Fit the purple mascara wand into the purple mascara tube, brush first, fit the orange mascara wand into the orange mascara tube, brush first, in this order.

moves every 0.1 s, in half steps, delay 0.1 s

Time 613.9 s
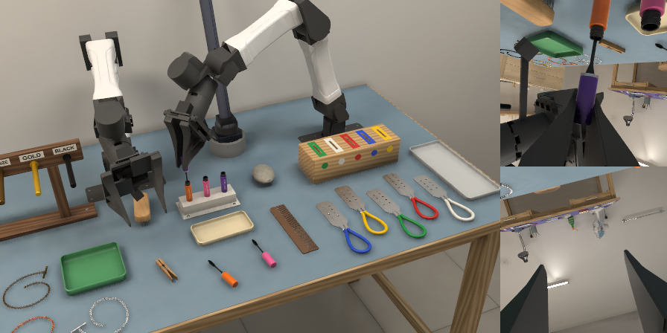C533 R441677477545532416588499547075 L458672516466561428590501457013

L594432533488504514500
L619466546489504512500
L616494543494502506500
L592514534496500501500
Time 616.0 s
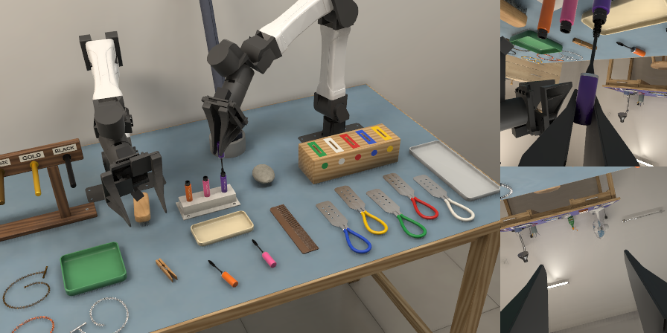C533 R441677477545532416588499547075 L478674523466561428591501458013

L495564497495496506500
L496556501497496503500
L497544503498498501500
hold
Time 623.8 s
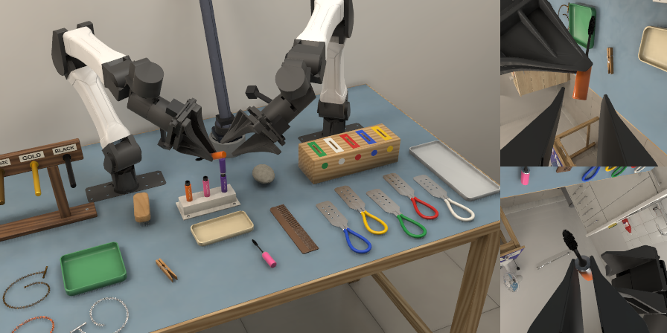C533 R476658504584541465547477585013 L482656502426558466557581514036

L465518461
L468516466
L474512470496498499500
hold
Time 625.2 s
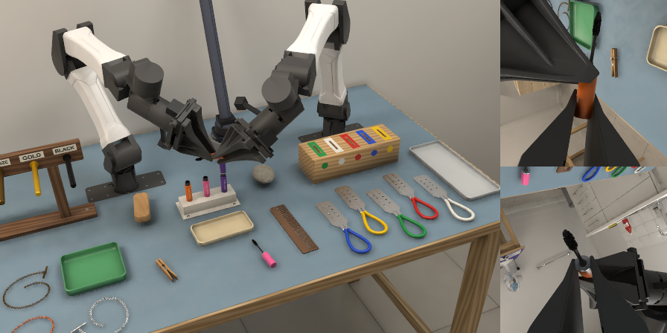C533 R476658504584541465547477585035 L478659498426558465557581514013

hold
R485504511503500503500
R465486515501498508500 L494502487
R438464509497502516500 L495498491490498495500
R406440494491512524500 L495492497472500486500
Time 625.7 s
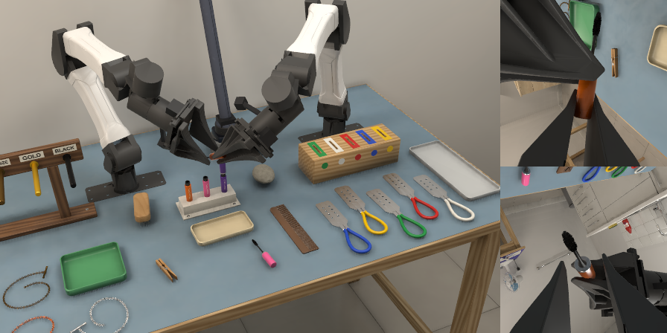C533 R473659505583543464548477584035 L478659498426558465557581513013

R394420458484524530500 L489488506457502476500
R399424421480532536500 L479480519443506466500
R412448387484538541500 L472476532434510458500
R428478357492540547500 L468470539430510451500
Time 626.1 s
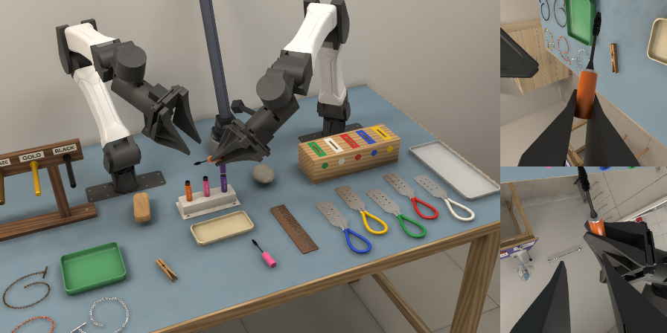C533 R462646496574546450560490579035 L475660501432560459565576502013

R443498352497538543500 L468474537429510447500
R460504372501530535500 L473486534431508440500
R472504406 L477498533433508435500
R483498447 L481506533438508431500
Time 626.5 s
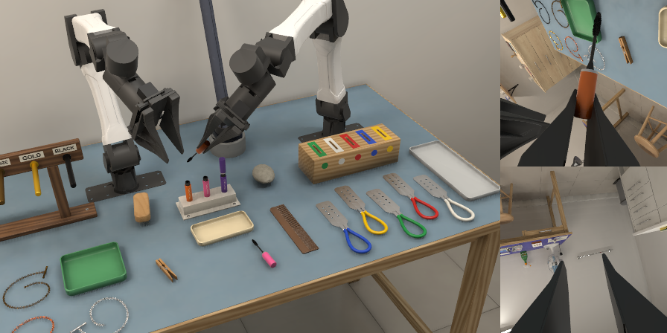C533 R457646479559556441571499570035 L469657507439560449577561480013

R489492472 L485508532439506427500
L487510531442506424500
L488510529447504426500
L488510523451502432500
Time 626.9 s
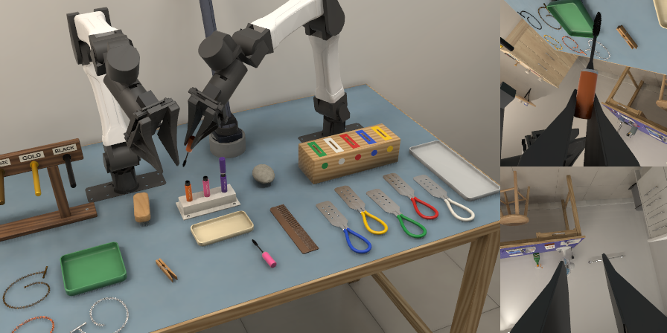C533 R456646475555557439573503568035 L462659515454561436588528462013

L487516511460500446500
L482534502471500463500
L488550495
L493554490
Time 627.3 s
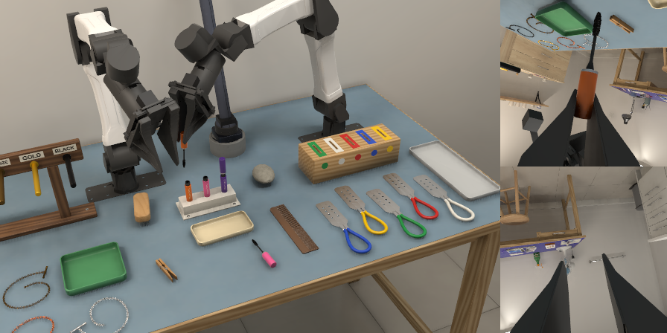C533 R456646475555557439573503568035 L459661518464559428591505458013

L498552488493498492500
L503550491498498492500
L502540493
L500528494498500494500
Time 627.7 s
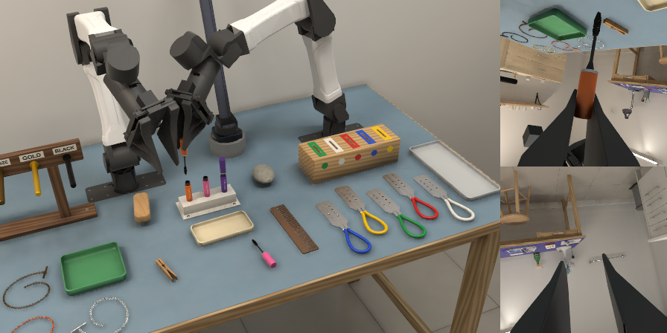C533 R456646475555557439573503568035 L459666518466559427591502458013

hold
hold
hold
L499524496
L497528497500500494500
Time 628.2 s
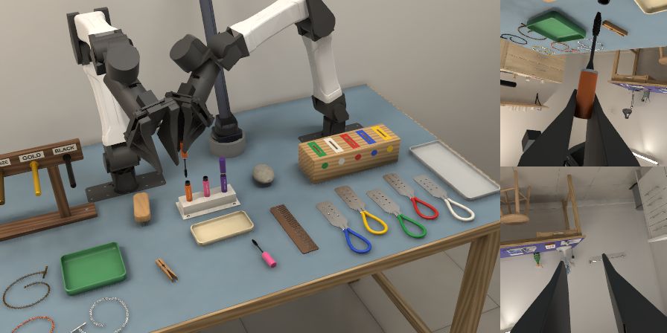C533 R456646475555557439573503568035 L459666517465558427591502458013

L496534495
L496540495501500491500
L496546495503500491500
L496548495503500491500
L494548494
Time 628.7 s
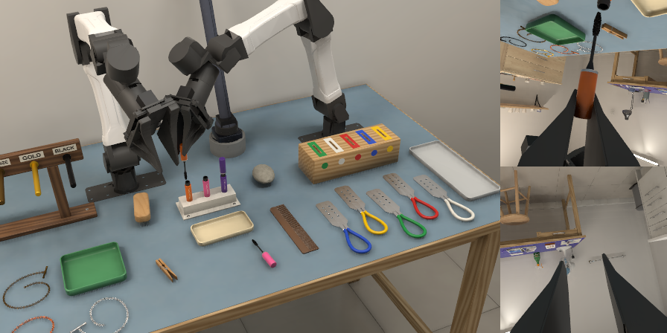C533 R456646475555557439573503568035 L458668517466560427591500458013

L491546490
L490550488499500498500
L488558489496500501500
L492568488499500504500
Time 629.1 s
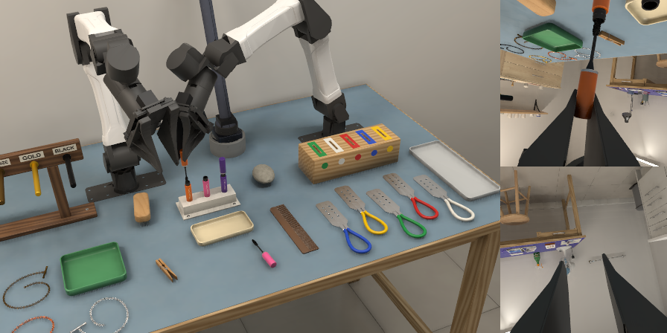C533 R456646475555557439573503568035 L458673517468561428591499458013

L496574489499502504500
L499564492501502504500
L501550496503502501500
L501536497
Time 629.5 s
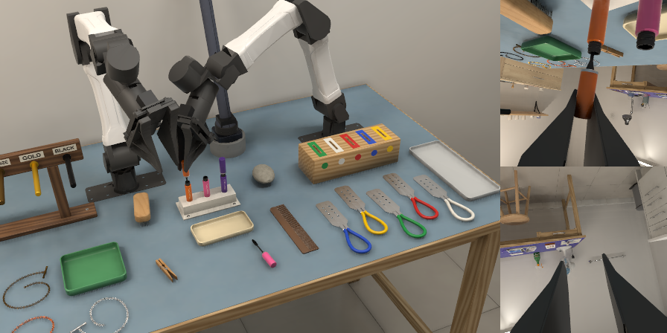C533 R456646475555557439573503568035 L459680517467561428591499458013

L499524496502502499500
L499522498
hold
L501524497
L497528497503500503500
L494532495502498506500
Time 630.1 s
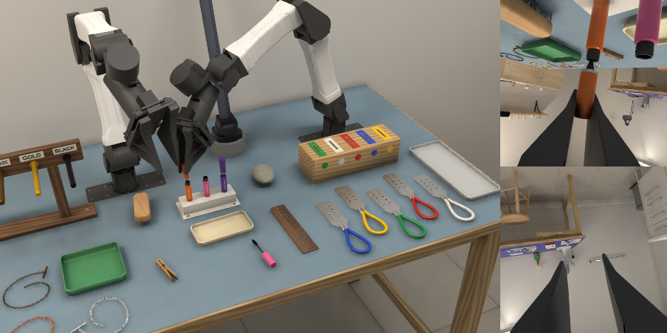C533 R456646475555557439573503568035 L459680516467561428591500458013

L497540497
L499546498503498503522
L499542498
hold
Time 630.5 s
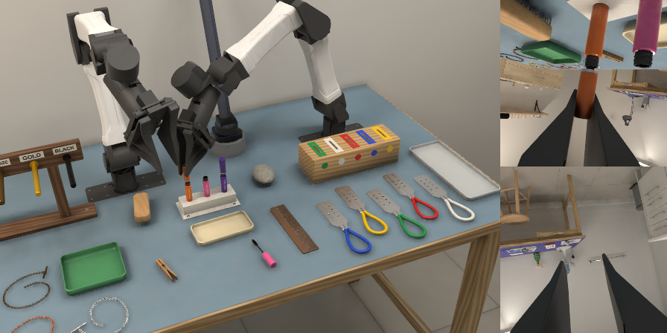C533 R456646475555557439573503568035 L459682517466560428591501458035

hold
hold
hold
hold
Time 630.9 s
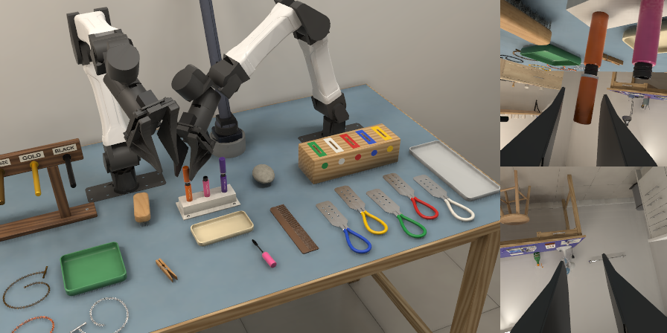C533 R456646475555557439573503568035 L458683516466560427591502458035

hold
L515496520503496497500
L528464542
L538430561501494496500
L547396577
L550366585497496499500
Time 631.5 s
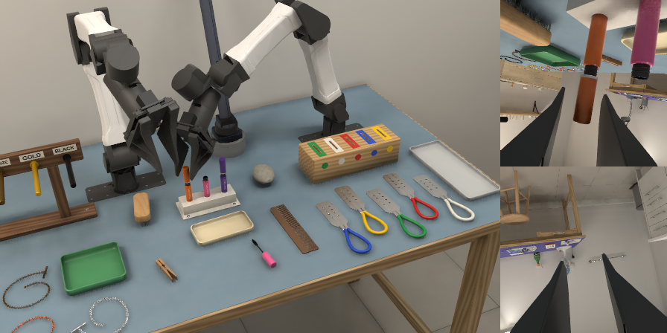C533 R456645475555557439573503568035 L460681519467561428591501459035

L550358579498496501500
L542374560499496503500
L528392543497496503500
L522424529497496503500
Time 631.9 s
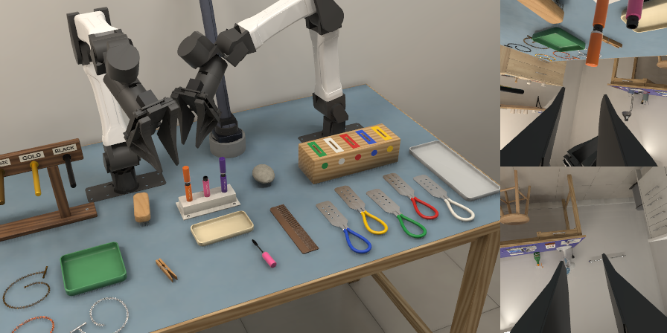C533 R456645475555557439573503568035 L464662530465558427591502458035

hold
L512474513
L511480507
hold
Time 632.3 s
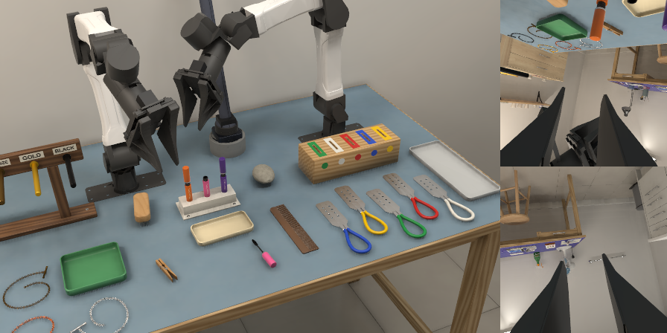C533 R456645475555557439573503568035 L465659532466559427591501458035

hold
hold
L501474502497498505500
L501474502
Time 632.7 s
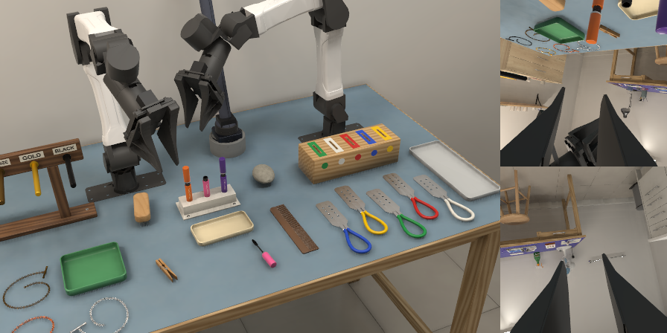C533 R456645475555557439573503568035 L466659532466559427591501458035

hold
hold
hold
hold
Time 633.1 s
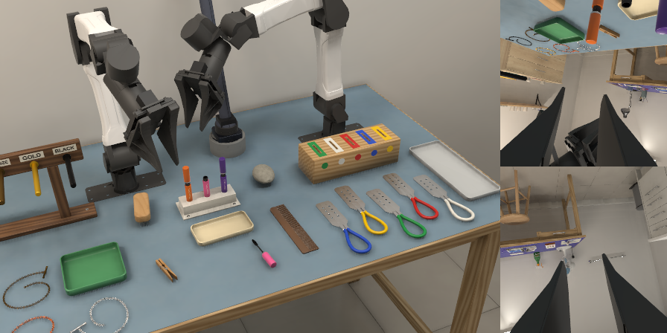C533 R456645475555557439573503568035 L466659532466559427591501458035

hold
hold
hold
hold
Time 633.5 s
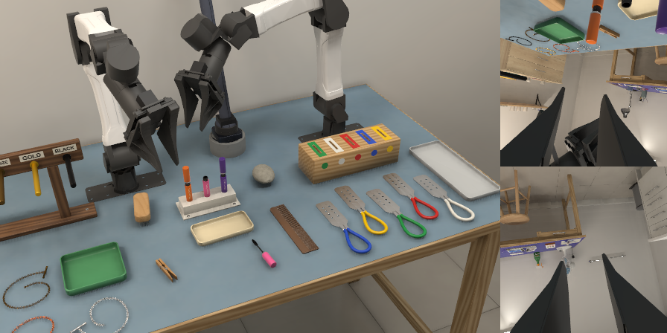C533 R456645475555557439573503568035 L466659532466559427591501458035

done
